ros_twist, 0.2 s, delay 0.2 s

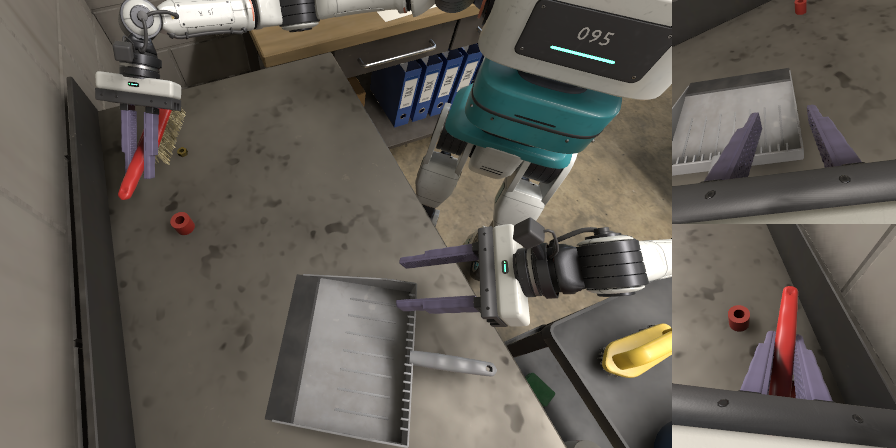R 561 -664 89, 73 19 -66, 35 -93 12, 22. L 572 -132 93, 20 -76 -61, -97 -25 0, 60. Camera 788 -167 636, -44 -18 -88, -40 92 1

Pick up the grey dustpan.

right_twist: {linear: {x: 0.003, y: -0.007, z: -0.023}, angular: {x: 0.00, y: 0.00, z: 0.00}}
right_gripper: {position: 0.000}
left_twist: {linear: {x: 0.105, y: 0.172, z: -0.001}, angular: {x: -0.06, y: 0.00, z: 0.02}}
left_gripper: {position: 0.060}
